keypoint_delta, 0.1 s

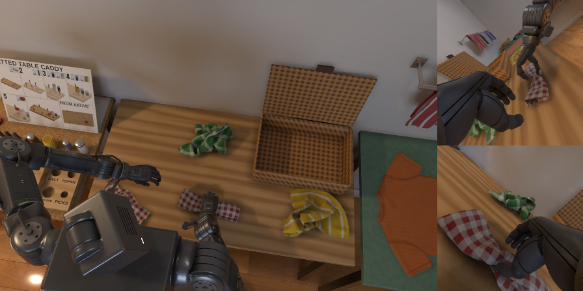R -43 1384 440, -4 97 24, 9 -23 97, 35, tips 13 15 105, 18 63 105, 3 64 105, -10 64 102, -23 66 92. L -244 1289 492, 31 95 1, -95 31 -3, 27, tips 13 -20 104, 17 -59 105, 3 -59 105, -10 -59 102, -23 -61 92. Base. Camera 1420, 1 89 45, 100 -1 0

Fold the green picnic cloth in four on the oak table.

R502467507504499499501503491t500500500i500500500m500500499r500500500 L500500500496501500505499500t500501500i500499500m500500500r500500500l501501500 B500500500
